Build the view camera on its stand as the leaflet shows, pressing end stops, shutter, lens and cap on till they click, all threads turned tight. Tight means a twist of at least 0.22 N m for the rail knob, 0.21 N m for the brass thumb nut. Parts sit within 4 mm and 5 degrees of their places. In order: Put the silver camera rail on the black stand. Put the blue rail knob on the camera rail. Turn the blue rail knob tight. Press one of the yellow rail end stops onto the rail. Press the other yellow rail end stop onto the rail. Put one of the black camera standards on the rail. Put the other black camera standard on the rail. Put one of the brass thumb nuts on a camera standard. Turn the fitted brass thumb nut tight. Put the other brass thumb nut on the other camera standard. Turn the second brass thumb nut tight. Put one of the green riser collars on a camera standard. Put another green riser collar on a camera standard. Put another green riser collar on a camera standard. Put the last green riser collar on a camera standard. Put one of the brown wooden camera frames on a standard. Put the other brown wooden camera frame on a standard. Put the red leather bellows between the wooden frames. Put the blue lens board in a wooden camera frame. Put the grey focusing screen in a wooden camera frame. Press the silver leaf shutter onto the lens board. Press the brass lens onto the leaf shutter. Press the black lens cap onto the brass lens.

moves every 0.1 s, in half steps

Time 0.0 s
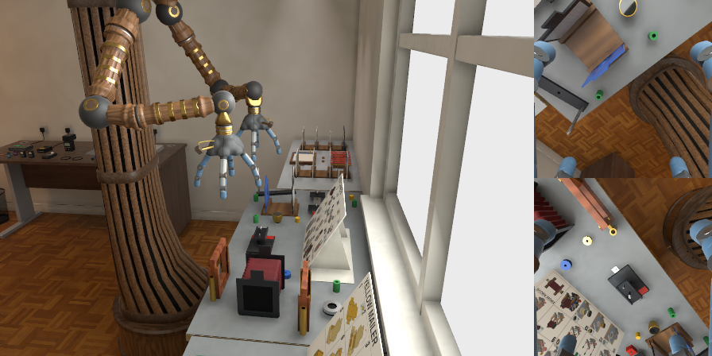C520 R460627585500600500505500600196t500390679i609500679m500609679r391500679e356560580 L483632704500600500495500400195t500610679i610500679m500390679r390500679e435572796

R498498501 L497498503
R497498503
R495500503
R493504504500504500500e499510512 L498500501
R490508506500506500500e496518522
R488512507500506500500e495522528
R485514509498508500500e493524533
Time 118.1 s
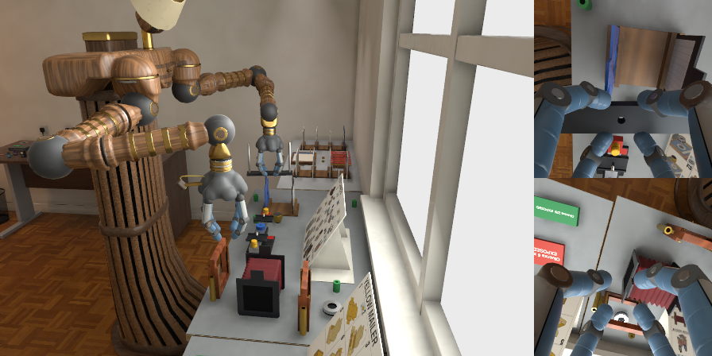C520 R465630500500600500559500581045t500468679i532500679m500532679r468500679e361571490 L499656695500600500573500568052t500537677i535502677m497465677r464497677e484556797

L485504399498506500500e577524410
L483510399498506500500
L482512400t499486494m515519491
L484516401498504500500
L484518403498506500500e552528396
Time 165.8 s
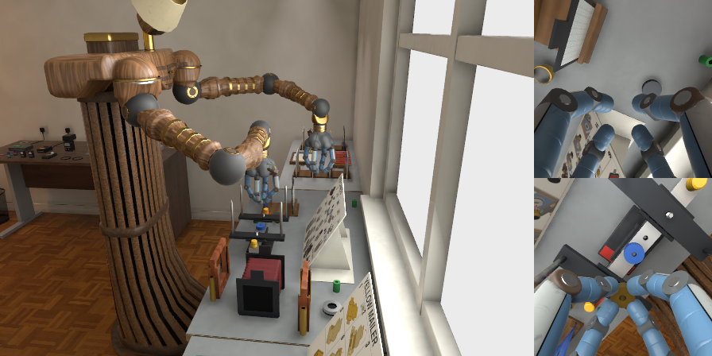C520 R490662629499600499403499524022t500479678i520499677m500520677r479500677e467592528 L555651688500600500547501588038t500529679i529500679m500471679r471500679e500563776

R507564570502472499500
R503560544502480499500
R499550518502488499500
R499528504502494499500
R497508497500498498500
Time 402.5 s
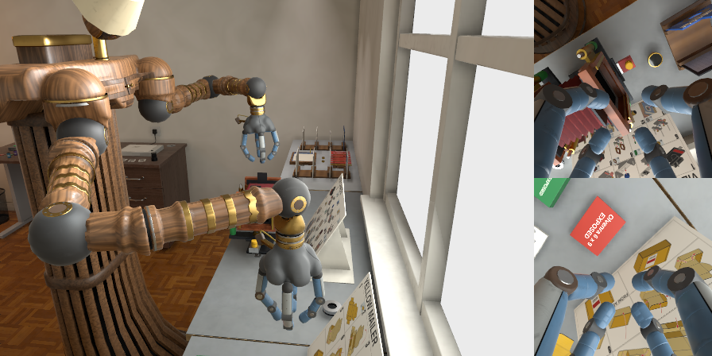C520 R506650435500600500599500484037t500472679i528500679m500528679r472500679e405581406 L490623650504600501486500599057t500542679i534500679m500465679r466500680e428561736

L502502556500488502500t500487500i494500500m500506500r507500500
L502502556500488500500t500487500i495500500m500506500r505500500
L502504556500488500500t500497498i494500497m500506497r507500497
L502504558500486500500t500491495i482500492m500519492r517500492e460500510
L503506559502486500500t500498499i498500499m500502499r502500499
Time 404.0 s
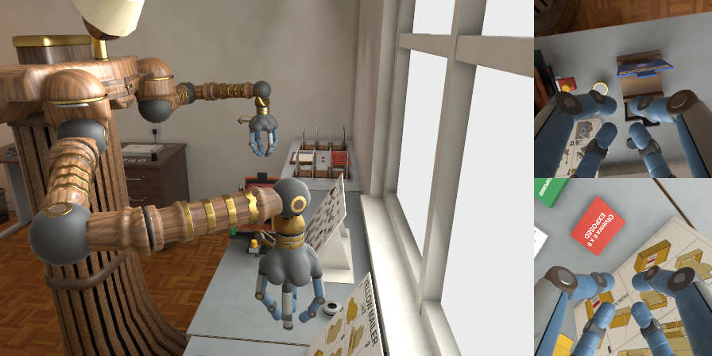C520 R506650435500600500599500484037t500472679i528500679m500528679r472500679e406581406 L493632697501600500452501588030t500525679i524500679m500476679r476500678e399569743

L501532546502488500500
L500536541502488500500
L501538535500488500500
L499544527500490500500
L499544518502492500500
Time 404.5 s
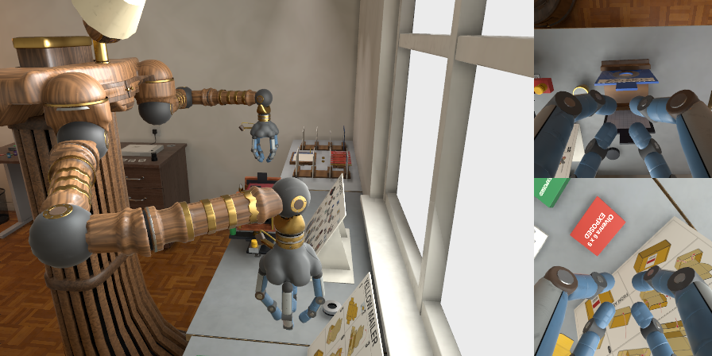C520 R506650435500600500599500484037t500472679i528500679m500528679r472500679e406582406 L494643707500600500443501582030t500525679i524500679m500476679r476500678e395575743

L499542510502494500500
L499536504500496498500e503516497
L498528500e503510497
L498520501e505510497
L496512499e505508497
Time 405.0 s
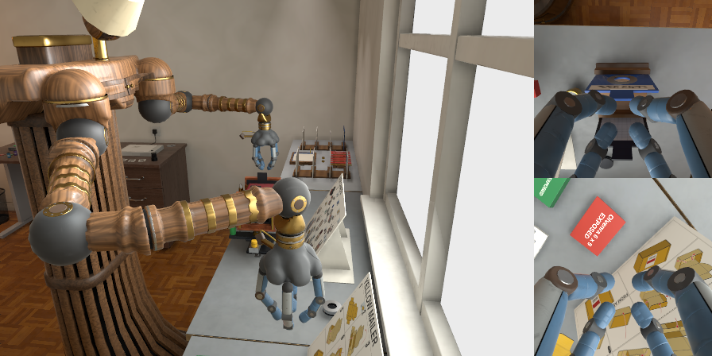C520 R506650435500600500599500484037t500472679i528500679m500528679r472500679e406581406 L494653709500600500440500580030t500525679i524500679m500476679r476500678e395579742

L498502500502498500500e509502498
hold
L496498499500500500500
L498500500
L498522500
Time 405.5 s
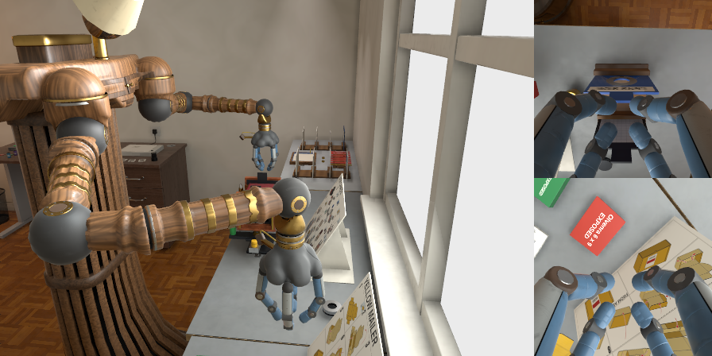C520 R506650435500600500599500484037t500472679i528500679m500528679r472500679e406581406 L494653709500600500439500580030t500525679i524500679m500476679r476500678e395580742

L499544498
L499546498
L499538498
L498532500
L496528499
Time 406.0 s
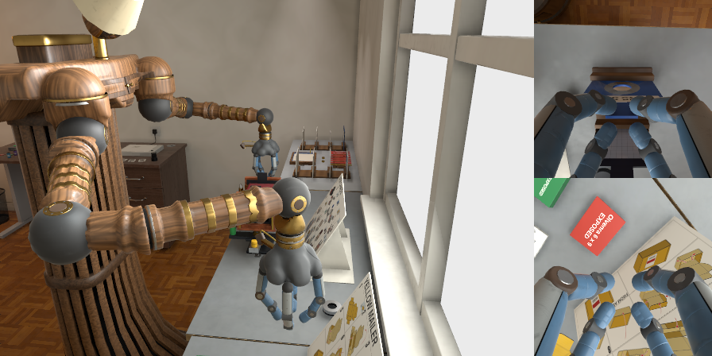C520 R506650435500600500599500484037t500472679i528500679m500528679r472500679e406581406 L495665709500600500440500580030t500525679i524500679m500476679r476500678e395586741

L498516500
L498504500
hold
Lt500497500i497500500m500502500r502500500
Lt500494500i495500500m500504500r504500500
Lm500505500
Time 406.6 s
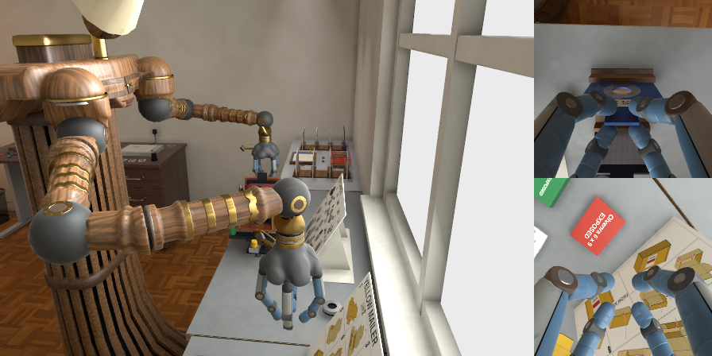C520 R506650435500600500599500484037t500472679i528500679m500528679r472500679e406581406 L494667709500600500440500580026t500522679i522500679m500477679r477500679e395588740

Lt500494500i495500500m500505500r504500500
Lt500494500i495500500m500505500r504500500
Lt500494500i495500500m500505500r504500500
Lt500494500i494500500m500505500r505500500
Lt500494500i494500500m500505500r505500500
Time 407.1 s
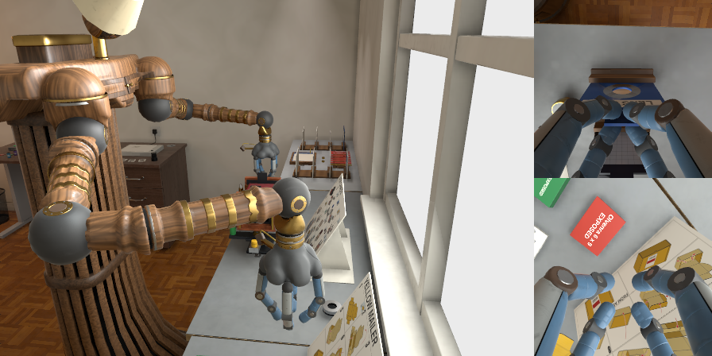C520 R506650435500600500599500484037t500472679i528500679m500528679r472500679e406581406 L494667709500600500440500580011t500514680i515500679m500483679r483500679e395588740

Lt500500499i494500499m500500499r502500500
Li496500499r500500499
Lt500489494i487500492m501514492r513500493
Lt500480489i477499484m501525485r524501485
Lt500475485i469500476m501533478r532501478
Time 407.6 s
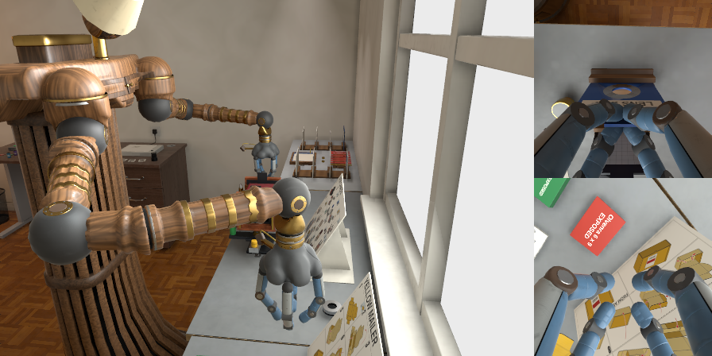C520 R506650435500600500599500484037t500472679i528500679m500528679r472500679e406581406 L494667709500600500440500580004t500511679i511500679m498487678r486498678e395588740

Li469500477m502530480r529502480
Lm503529480
Lr528503480
Li470501478m504529480
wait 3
L499496498
hold
Lm505529480r528504480
hold
hold
L498472500e505482503
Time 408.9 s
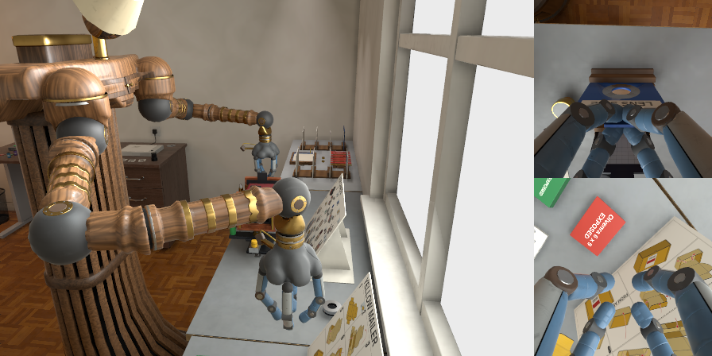C520 R506650435500600500599500484037t500472679i528500679m500528679r472500679e406581406 L495667708500600500439500580002t500510678i510500678m498488677r487498677e395588740

L498448500500502500500e504464507
L497440497500506500500i471501479m506529480r528505481
L496442493500512500500
L498440483500520500500
L497438470500528500500
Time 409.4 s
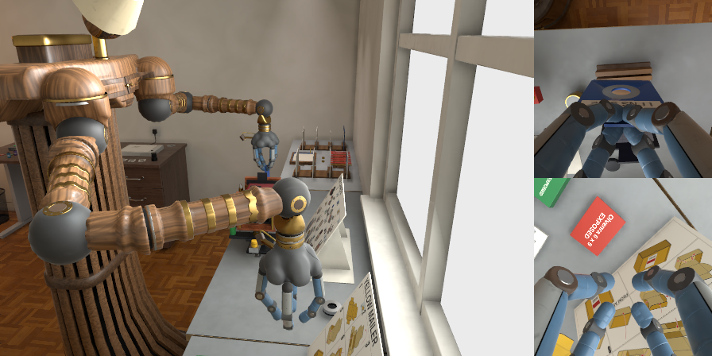C520 R506650435500600500599500484037t500472679i528500679m500528679r472500679e406581406 L494652707500600501447500585002t500510679i511500678m498488677r487498678e396579742

L496438458500534500500
L496438451500536500500
L496436445500536500500e529458501
L496438443500536500500t500477484i471500479m507528480r527505481
L497438441500536502500
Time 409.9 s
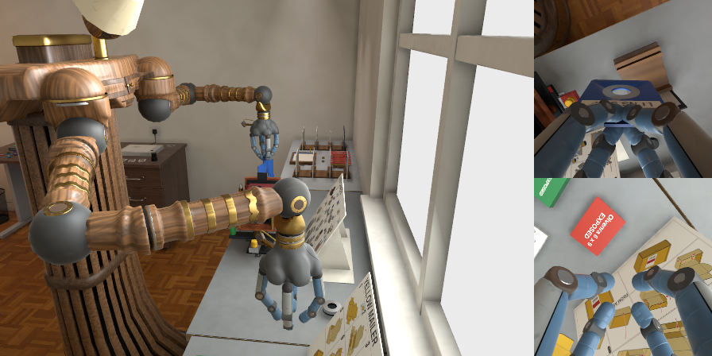C520 R506650435500600500599500484037t500472679i528500679m500528679r472500679e406581406 L494635693501600501478499598002t500510679i511500678m498488677r487498677e401568742

L497440441498536501500
L495442439498536500500
L495442439500536500500m507528481r526506482e543464493
L495444439500536500500e548464490
L495446439500534502500e548468490
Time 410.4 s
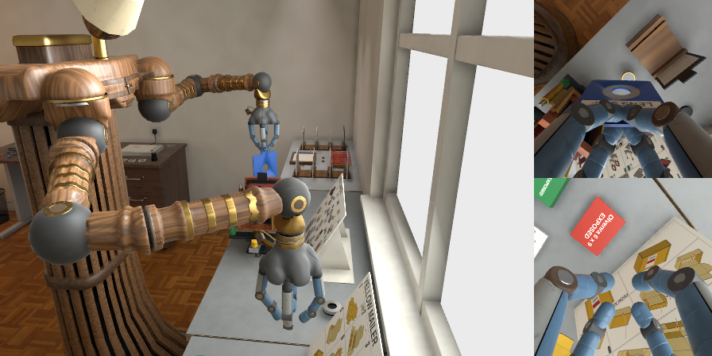C520 R506650435500600500599500484037t500472679i528500679m500528679r472500679e406581406 L493619677501600501513499599002t500510678i511500678m498488677r487498678e411559741

L495446439500534502500e551472488
L497448439500536500500e551474486
L497450439500536500500e551476486
L495454441498536501500e553474480
L494458443498536501500
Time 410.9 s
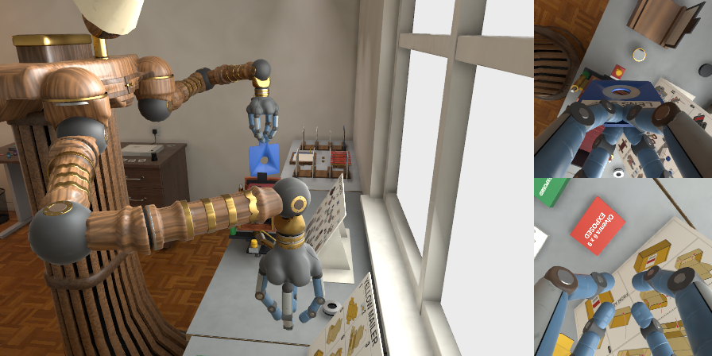C520 R506650435500600500599500484037t500472679i528500679m500528679r472500679e405581406 L493606660501600501545499589002t500510678i511500678m498488678r487499678e424551737

L496462443500536500500t500476484m508528481r526507483
L497466448500536500500e545462477
L496474451500534500500e533444477
L494486459500532500500e530466481
L496500468500530500500e533500486
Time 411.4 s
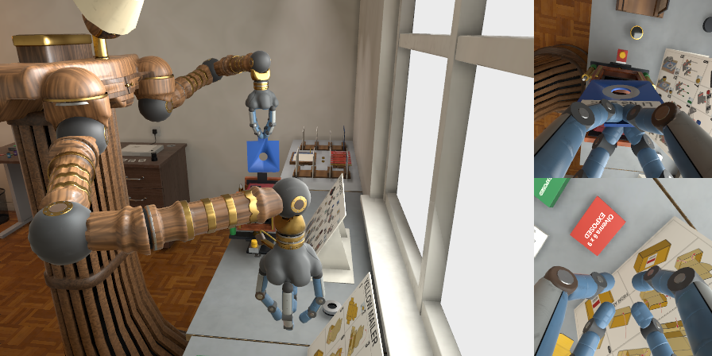C520 R506650435500600500599500484037t500472679i528500679m500528679r472500679e405581406 L492598646502600502572498569002t500510679i511500678m498488678r487499678e434542731

L498514483498522500500e523516491
L499522496498512500500t500476483m509527481r525507483e511518499
L498516501
L496504501500502500500
hold
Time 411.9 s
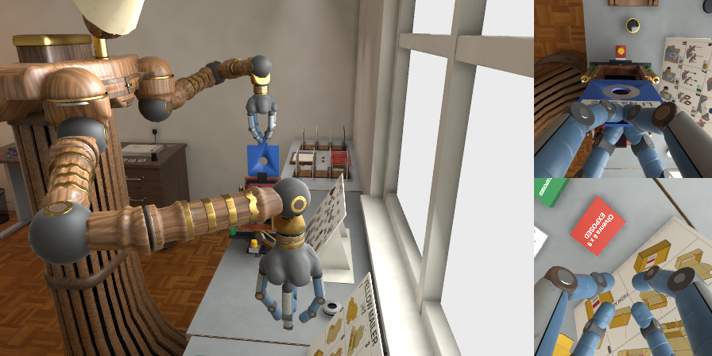C520 R506650435500600500599500484037t500472679i528500679m500528679r472500679e405581406 L492602643502600501580498560002t500510678i511500678m499488678r487499678e437544731

hold
L498500500
L498504500t500475483r525508483
L498508500500498500500
L498510500
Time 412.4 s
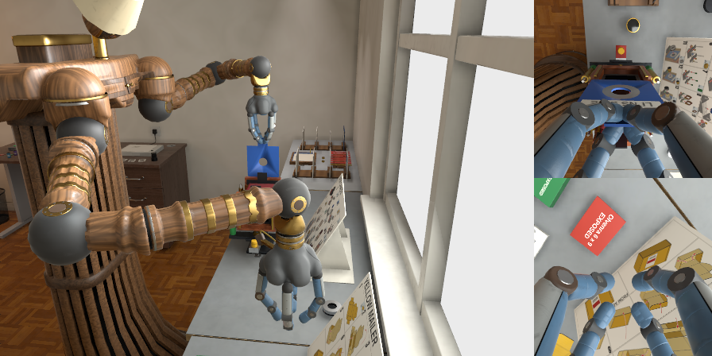C520 R506650435500600500599500484037t500472679i528500679m500528679r472500679e405581406 L492603643501600501579498561002t500510679i511500678m499488678r487499678e437545731

L496510499500498498500
L496508499500498498500
L496508499i472499480m510527482r524509484
L497508497
L497508495
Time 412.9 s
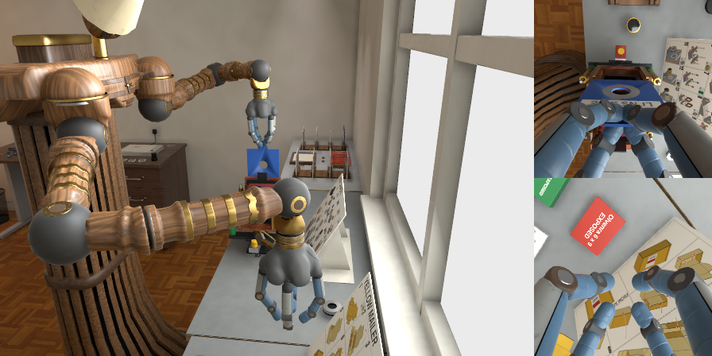C520 R506650435500600500599500484037t500472679i528500679m500528679r472500679e405581406 L492606642502600502579497562002t500510679i511500678m499488678r487499678e438547731

L497508497
L498508500
L498508500
L496508499
L496508501
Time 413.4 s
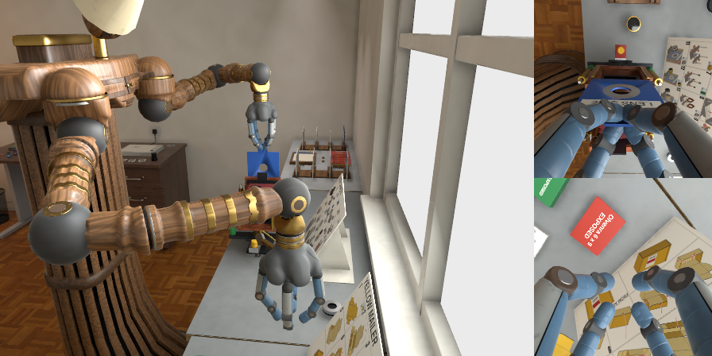C520 R506650435500600500599500484037t500472679i528500679m500528679r472500679e405581406 L492609642502600502579497562002t500510679i511500678m499488678r487499678e439548731

L498508501
L498508501t500475482m511526481r523510484e502498499
L498508501
L498508501
L498508500
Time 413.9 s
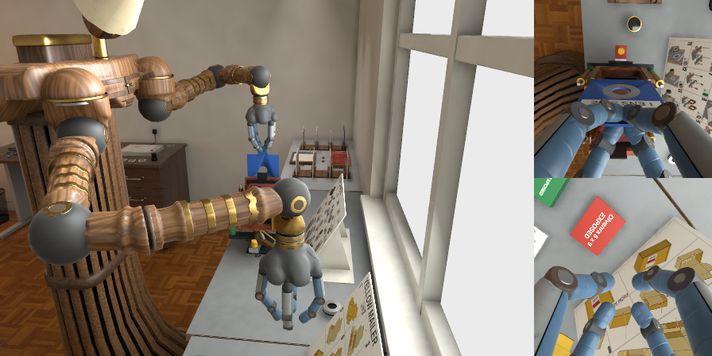C520 R506650435500600500599500484037t500472679i528500679m500528679r472500679e405581406 L492612642502600502579497562002t500510679i511500678m499488678r487499678e438549731

L498508500
L498508500
L498506501
hold
Lt500474482m512526482r522510485
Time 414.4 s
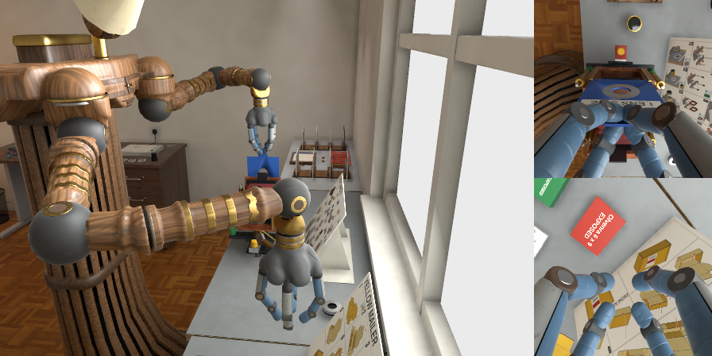C520 R506650435500600500599500484037t500472679i528500679m500528679r472500679e405581406 L492614642502600502579497562002t500510679i511500678m499488678r487499678e439550731

hold
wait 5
L497516503r522511486
L497532505496500499500
L499532506491500502500
L499524506485500502500
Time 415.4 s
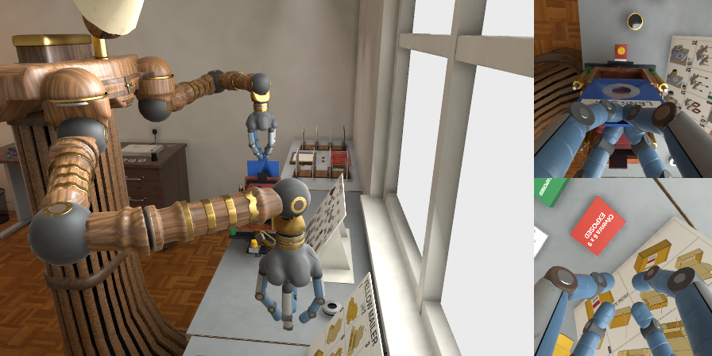C520 R506650435500600500599500484037t500472679i528500679m500528679r472500679e405581406 L492619642501600499579500562002t500510679i511500678m499488678r487499678e437556733

L497524503481500501500
L497526503481500501500e467548516
L499526504481500503500
L499528504479500503500
L499528504479500503500t501474481i473498481m513526481r522512485
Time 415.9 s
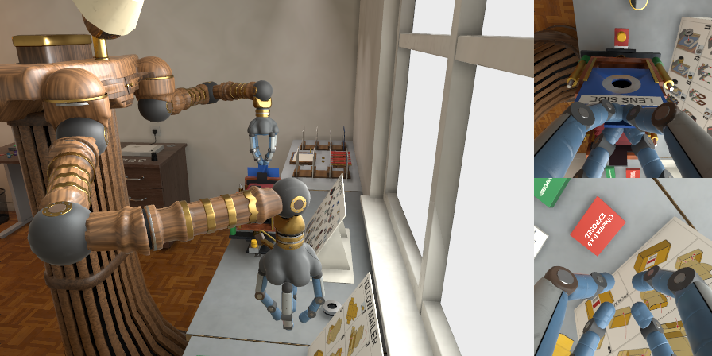C520 R506650435500600500599500484037t500472679i528500679m500528679r472500679e405581406 L492627643499598481579513561003t500510678i511501678m499488678r486499678e427570737

L499528504479500503500t500474482i470499478m512525483r519512488
L497526503479500503500i470497478m513526481r521513486
L498524500481500501500
L498520500487498501500
L496520499
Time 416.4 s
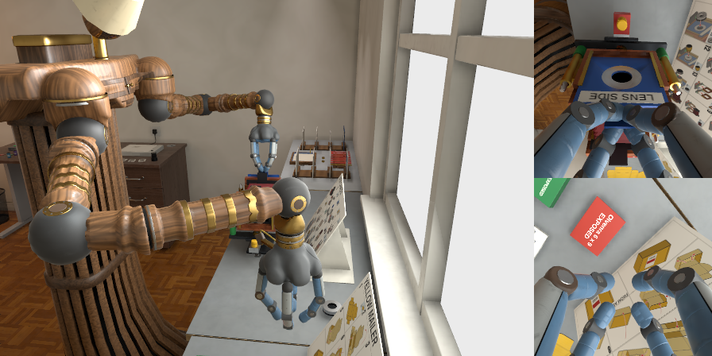C520 R506650435500600500599500484037t500472679i528500679m500528679r472500679e405581406 L492634643496594466578524558003t500510678i511501679m498487679r486498679e419583738

L497518497e494512500
L499516498t500480487i476496484m506522486r518506489
L498510500t500493496i492499495m504508496r506504497
L498502501t500501500i501500500m500499500r499500500
Lt500501500i502500500r499501500
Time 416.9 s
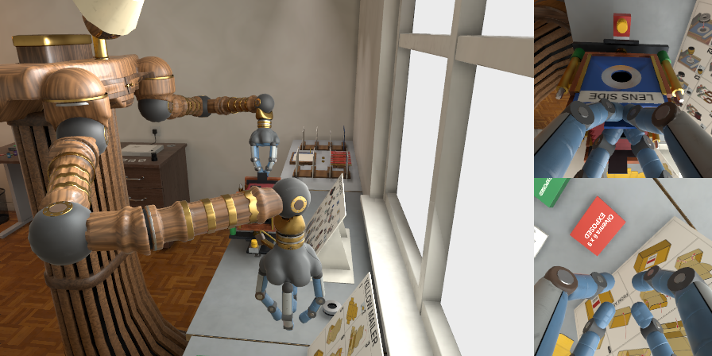C520 R506650435500600500599500484037t500472679i528500679m500528679r472500679e405581406 L492637643497594466578524558005t500511679i512501679m497486679r485497680e418585738

L497498503t500502499i502501500m501499499r498501499
L499494504498500500500t500502499i502501499m501498499r498501499
L499490504t500506500i505501500m502495500r496501500
Lt500506500i505500500m502495499r495502499
Li504499501m503495500r496503500
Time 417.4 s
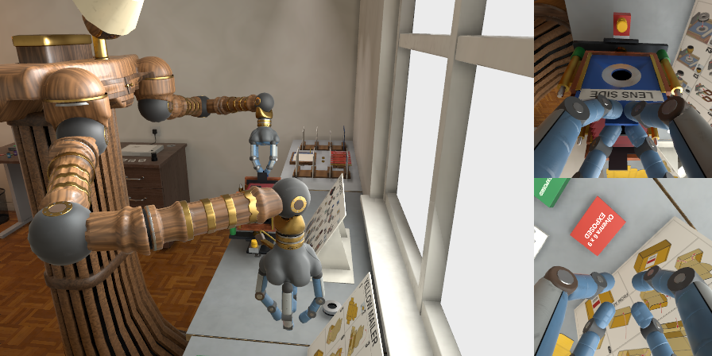C520 R506650435500600500599500484037t500472679i528500679m500528679r472500679e405581406 L492636644497593465578525558017t500517678i517501678m499481679r480498679e417585738

Lm502498500r498502500
Lm501500500r500501500
L498494501m500502500r501500500
L498472501
L498452501
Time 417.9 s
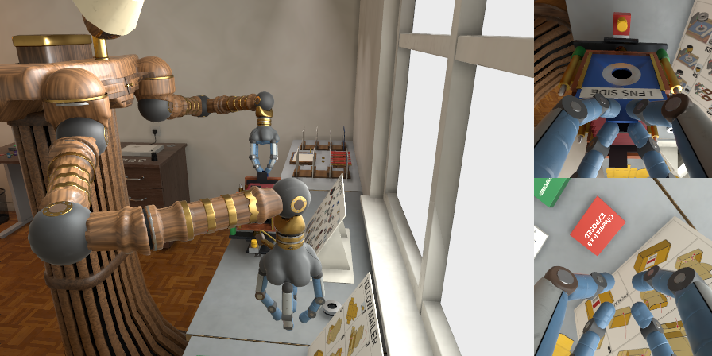C520 R506650435500600500599500484037t500472679i528500679m500528679r472500679e405581406 L492634644497593465578524558020t500519678i519500679m500480679r478500679e417584738

L498454501501496502500r502500500
L501468504503488505500m500501500r503500500e515470500
L509480515504480507500e510464502
L513486528508474508500t500504501i504500500m500497501r498500500e510468501
L519494538508468510500t500506501i506500500m500494500r495500500e503474503
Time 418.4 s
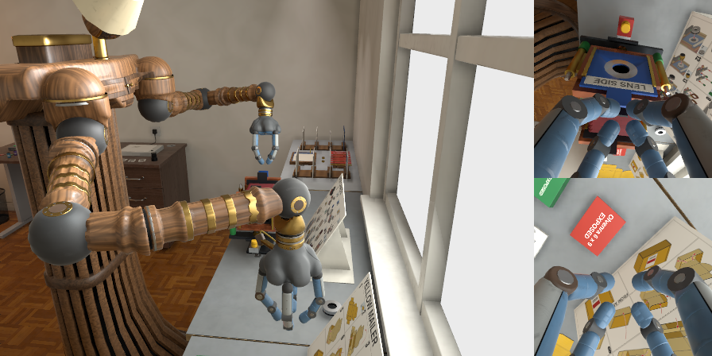C520 R506651435500600500599500484037t500472679i528500679m500528679r472500679e405581406 L494626648497595468568525569020t500520679i519500679m500481679r481500679e419575739

L524500543508466510500
L526506550510466509500
L528508553510466509500r498500500
L528512553510466509500
L530514553511466507500e509482498
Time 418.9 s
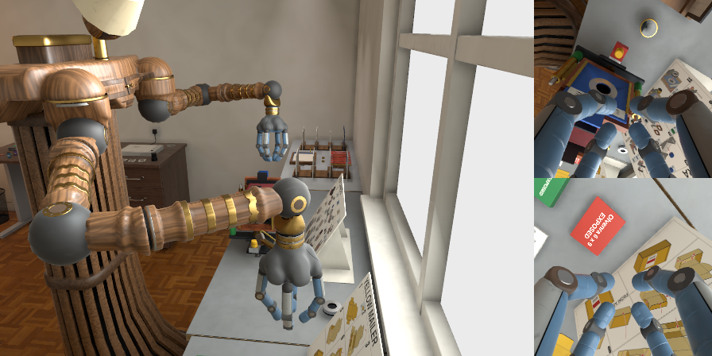C520 R506650435500600500599500484037t500472679i528500679m500528679r472500679e405581406 L502628661497597475539524589030t500525679i525500679m500475679r476500679e419570739

L529516555511466505500e509478498
L529518555511466505500e509484498
L529518555509464504500e514492495
L531518557509464504500e511490497
L531522556509466504500e518494494
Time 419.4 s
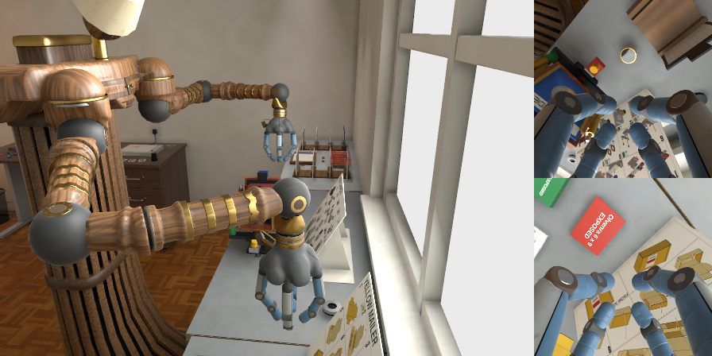C520 R506650435500600500599500484037t500472679i528500679m500528679r472500679e405581406 L511633677498598483506517598030t500525679i525500679m500475679r475500679e420566739

L531522556512466503500e516494496
L530524553510464502500e516494496
L528524553510464502500e518500494
L528524553510466502500e521502497
L528526551510466501500
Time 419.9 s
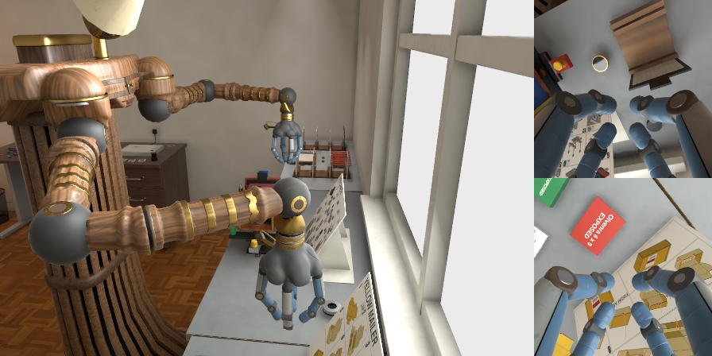C520 R506650435500600500599500484037t500472679i528500679m500528679r472500679e405581406 L520640692498600490472509596030t500525679i525500679m500475679r475500679e424566738

L525528546510464501500
L523528541510464501500
L518532536511468499500
L514532526509472498500
L507530514507480498500e514510495
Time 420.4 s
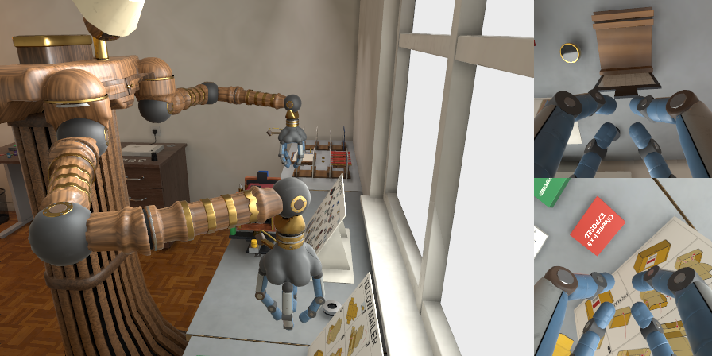C520 R506650435500600500599500484037t500472679i528500679m500528679r472500679e405581406 L526649704499600498444501583030t500525679i525500679m500475679r475500679e427569737

L501528504504488499500e509508496
L498516500
hold
hold
hold
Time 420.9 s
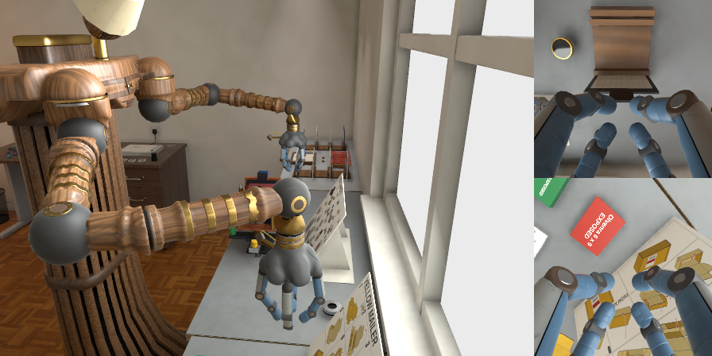C520 R506650435500600500599500484037t500472679i528500679m500528679r472500679e405581406 L527653704500600500439500579030t500525679i525500679m500475679r475500679e428570736

hold
hold
L497498497
hold
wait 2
L498522500
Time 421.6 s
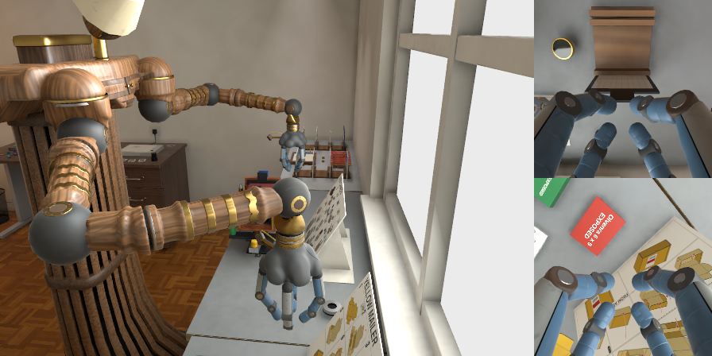C520 R506650435500600500599500484037t500472679i528500679m500528679r472500679e405581406 L527654704500600500439500580030t500525679i525500679m500475679r475500679e428570736

L498546500
L498548500
L498538500e503518497
L496532499e507512496
L498526500
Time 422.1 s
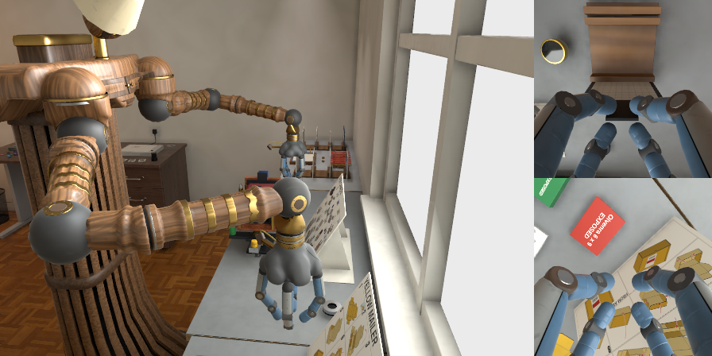C520 R506650435500600500599500484037t500472679i528500679m500528679r472500679e405581406 L527666704500600500439500580030t500525679i525500679m500475679r475500679e429576736

L498514500
hold
hold
Lt500496500i497500500m500502500r503500500
Lt500494500i495500500m500505500r505500500
Lt500494500i495500500r505500500
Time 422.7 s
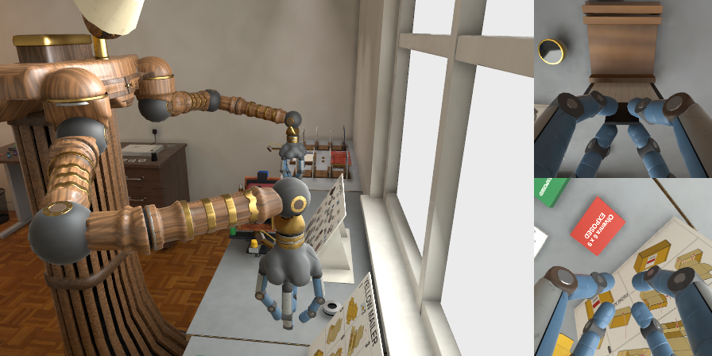C520 R506650435500600500599500484037t500472679i528500679m500528679r472500679e405581406 L527667704500600500439500580023t500520679i522500679m500478679r478500679e429577735

Lt500494500i494500500m500505500r505500500
Lt500494500i494500500m500505500r505500500
Lt500494500i494500500m500505500r505500500
Lt500494500i494500500m500505500r506500500
Li494500499m500506499r506500499
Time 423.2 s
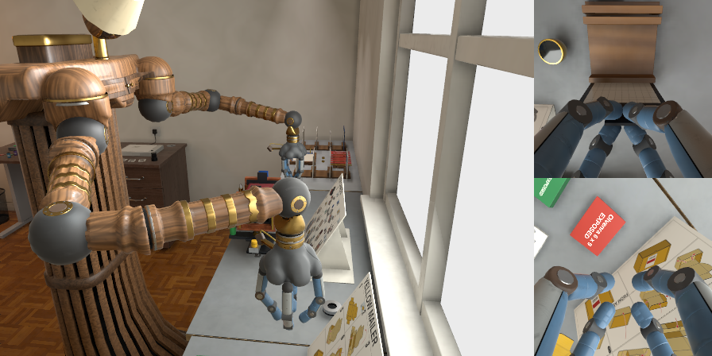C520 R506650435500600500599500484037t500472679i528500679m500528679r472500679e405581406 L527667704500600500439500580010t500513680i514500680m500483680r484499680e429577735

Lt500499499i493500499m500501499r501500499
L499500498t500496498i497500498m500503498r504501498
Lt500488493i486499491m500514492r515501491
Lt500480488i476499483m501525484r527501483
Lt500476484i468500477m501531478r533502477
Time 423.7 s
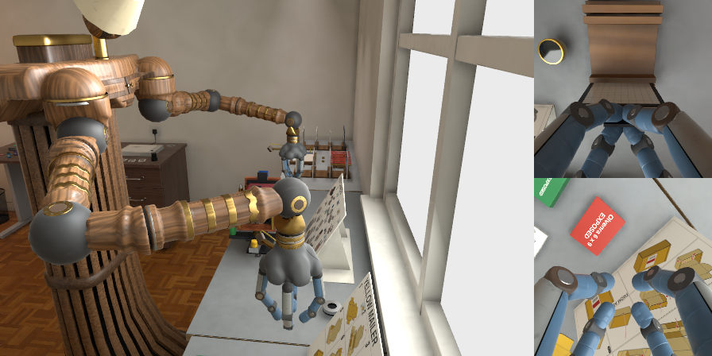C520 R506650435500600500599500484037t500472679i528500679m500528679r472500679e405581406 L527667704500600500439500580004t500510679i511500678m498487678r487498678e429577735

Lm502529480
hold
Lt500478486m503528481r530503479
hold
L498492500
L498470500
L496446499
